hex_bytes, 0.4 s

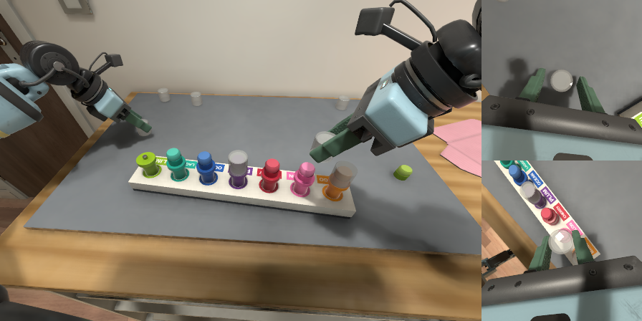R 129 204 228, -42 86 27, 57 2 82, 35. L -273 321 455, 37 87 34, 67 0 -74, 54. Base. Head 10 46. Camera 369, 0 72 69, 100 0 0

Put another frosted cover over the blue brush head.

7EC7F6918800800800B447BB7FD880800800800B47800800800800800
